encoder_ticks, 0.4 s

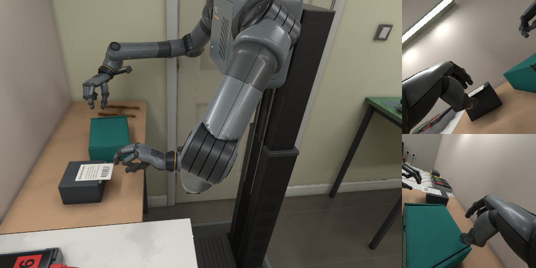R joints 8 49 -14 96 102 -52 -49, 547 -229 142, 7 45 -89, 61 69 39, 25, tips 17 17 124, 26 75 125, 6 44 75, -13 40 67. L joints 35 44 -111 94 -64 -94 139, 423 93 93, 82 -10 -57, -57 1 -82, 33, tips 17 -22 124, 26 -71 124, 6 -71 124, -13 -40 66. Torso joints 830. Base. Camera 328 766 626, -18 -83 -53, -98 17 6
2142,2604,1885,3137,3204,1456,1491,25,17,17,124,26,75,125,6,44,75,-13,40,67,2451,2546,781,3121,1315,981,3631,33,17,-22,124,26,-71,124,6,-71,124,-13,-40,66,830,0,0,2048

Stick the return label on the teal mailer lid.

2177,2608,1855,3126,3179,1442,1530,25,17,18,124,26,75,125,6,44,75,-13,40,67,2451,2549,780,3093,1305,988,3656,34,17,-22,123,26,-72,124,6,-72,124,-13,-40,66,830,0,0,2048
